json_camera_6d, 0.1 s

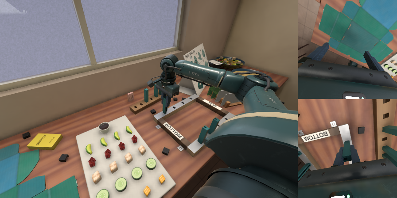R 85 21 634, 0 81 59, -59 -48 65, 20. L -521 272 91, 0 81 59, 58 -48 65, 110. Base. Camera 489, 0 -81 -59
{"right": {"position": [0.085, 0.021, 0.634], "rotation": [-0.806, 0.351, -0.477, -0.592, -0.477, 0.649], "gripper": 0.020}, "left": {"position": [-0.521, 0.272, 0.091], "rotation": [-0.812, -0.346, 0.471, 0.584, -0.480, 0.654], "gripper": 0.110}, "base": [0.000, 0.000, 0.000]}

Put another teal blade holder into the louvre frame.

{"right": {"position": [0.085, 0.034, 0.643], "rotation": [-0.805, 0.350, -0.478, -0.593, -0.476, 0.649], "gripper": 0.000}, "left": {"position": [-0.521, 0.272, 0.091], "rotation": [-0.812, -0.346, 0.471, 0.584, -0.480, 0.654], "gripper": 0.110}, "base": [0.000, 0.000, 0.000]}
